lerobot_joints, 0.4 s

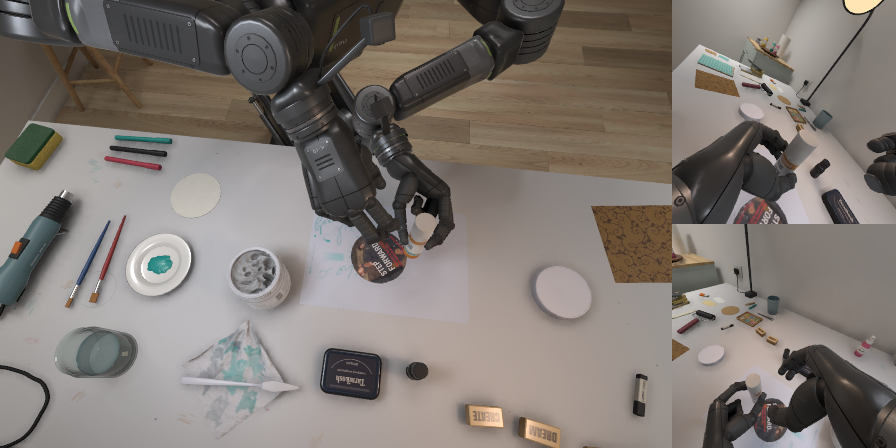R joints 13 127 27 115 -77 53 -96, 545 -273 969, 21 43 -88, 87 -49 -3, 46, tips 15 17 124, 23 77 125, 6 77 125, -10 40 66, -22 39 60. L joints 115 -11 -97 91 -158 90 -6, 589 -228 859, 62 -69 -38, -75 -66 -1, 22, tips 15 -29 124, 24 -65 125, 6 -66 125, -10 -43 56, -22 -42 51. Torso joints 81. Camera 689 -434 1381, -35 21 -91, 59 80 -4
{"right_j1.pos": 13.0, "right_j2.pos": 127.2, "right_j3.pos": 27.0, "right_j4.pos": 114.6, "right_j5.pos": -76.7, "right_j6.pos": 52.6, "right_j7.pos": -95.8, "right_grip.pos": 48, "right_thumb_x.pos": 15.3, "right_thumb_y.pos": 16.6, "right_thumb_z.pos": 124.3, "right_index_x.pos": 23.4, "right_index_y.pos": 77.1, "right_index_z.pos": 125.5, "right_middle_x.pos": 6.2, "right_middle_y.pos": 77.2, "right_middle_z.pos": 125.2, "right_ring_x.pos": -9.9, "right_ring_y.pos": 40.3, "right_ring_z.pos": 66.2, "right_little_x.pos": -21.7, "right_little_y.pos": 38.8, "right_little_z.pos": 60.1, "left_j1.pos": 115.3, "left_j2.pos": -10.9, "left_j3.pos": -96.7, "left_j4.pos": 90.9, "left_j5.pos": -157.7, "left_j6.pos": 89.5, "left_j7.pos": -5.9, "left_grip.pos": 22, "left_thumb_x.pos": 15.1, "left_thumb_y.pos": -29.0, "left_thumb_z.pos": 124.1, "left_index_x.pos": 23.8, "left_index_y.pos": -64.7, "left_index_z.pos": 124.9, "left_middle_x.pos": 5.5, "left_middle_y.pos": -66.4, "left_middle_z.pos": 125.0, "left_ring_x.pos": -10.1, "left_ring_y.pos": -43.1, "left_ring_z.pos": 55.9, "left_little_x.pos": -21.8, "left_little_y.pos": -41.6, "left_little_z.pos": 51.1, "t1.pos": 81.5}

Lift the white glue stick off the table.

{"right_j1.pos": 8.6, "right_j2.pos": 132.6, "right_j3.pos": 26.6, "right_j4.pos": 118.8, "right_j5.pos": -84.8, "right_j6.pos": 46.0, "right_j7.pos": -83.8, "right_grip.pos": 47, "right_thumb_x.pos": 15.4, "right_thumb_y.pos": 16.4, "right_thumb_z.pos": 124.4, "right_index_x.pos": 23.4, "right_index_y.pos": 77.2, "right_index_z.pos": 125.1, "right_middle_x.pos": 6.2, "right_middle_y.pos": 77.3, "right_middle_z.pos": 124.9, "right_ring_x.pos": -10.0, "right_ring_y.pos": 40.2, "right_ring_z.pos": 66.5, "right_little_x.pos": -21.4, "right_little_y.pos": 38.8, "right_little_z.pos": 60.2, "left_j1.pos": 115.5, "left_j2.pos": -13.2, "left_j3.pos": -96.1, "left_j4.pos": 94.5, "left_j5.pos": -156.9, "left_j6.pos": 95.6, "left_j7.pos": -3.9, "left_grip.pos": 7, "left_thumb_x.pos": 17.9, "left_thumb_y.pos": -53.3, "left_thumb_z.pos": 115.2, "left_index_x.pos": 21.6, "left_index_y.pos": -52.1, "left_index_z.pos": 121.0, "left_middle_x.pos": 5.2, "left_middle_y.pos": -53.6, "left_middle_z.pos": 120.0, "left_ring_x.pos": -10.2, "left_ring_y.pos": -43.4, "left_ring_z.pos": 55.7, "left_little_x.pos": -21.2, "left_little_y.pos": -40.8, "left_little_z.pos": 51.8, "t1.pos": 81.5}
